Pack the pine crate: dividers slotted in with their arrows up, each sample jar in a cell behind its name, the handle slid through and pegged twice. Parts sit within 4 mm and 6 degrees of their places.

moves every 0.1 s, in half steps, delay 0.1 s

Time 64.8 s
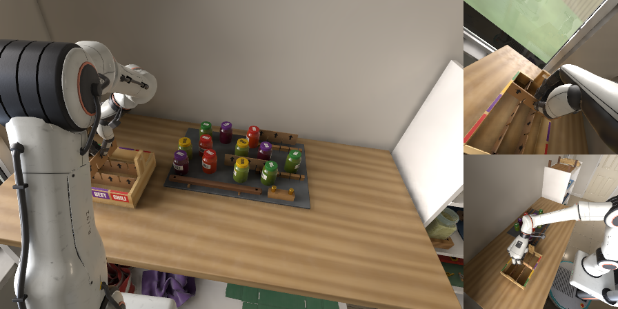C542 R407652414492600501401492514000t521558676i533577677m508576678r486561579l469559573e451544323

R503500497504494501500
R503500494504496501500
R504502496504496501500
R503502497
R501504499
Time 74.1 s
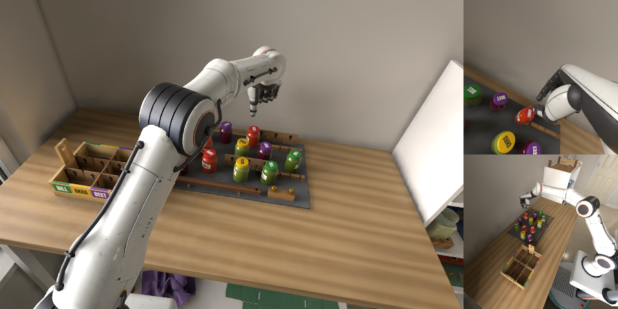C542 R536641472500600509519491598002t521550677i523583678m509562606r486557594l469555585e485566341

R557580527
R549582521503502497500
R537566516
R524546512
R510522507
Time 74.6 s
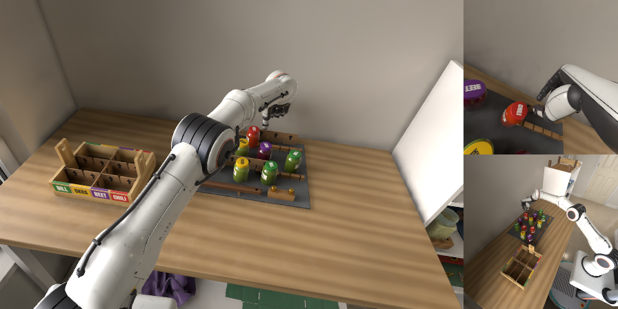C542 R550661478500600509522491597002t521550677i523583678m509562606r486557594l469555585e495586350

hold
hold
hold
hold
hold
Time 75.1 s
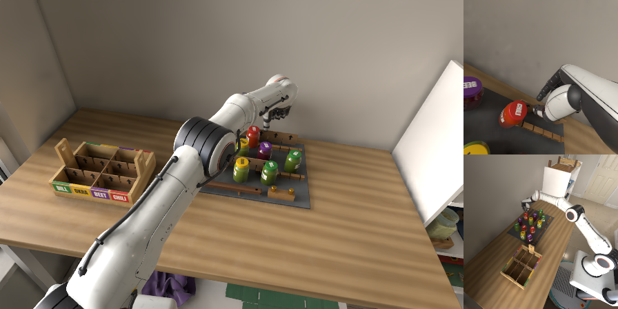C542 R551663479501599510522490597002t521550677i523583678m509562606r486557594l469555585e496588351

hold
R496498499
hold
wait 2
R499502499499498499500
R499508499
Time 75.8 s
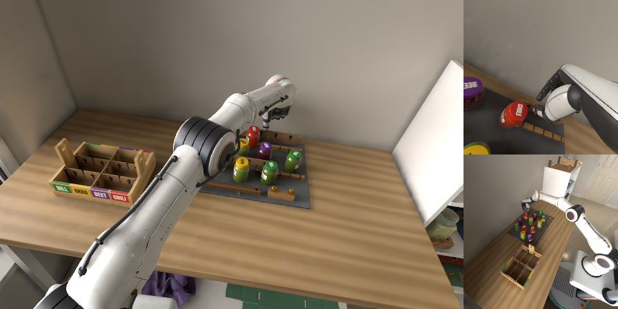C542 R551663479501599510522490597002t521550677i523583678m509562606r486557594l469555585e495588351

R497512497500498500500
R497512497
R499516499500498500500
R499518499
R499518499
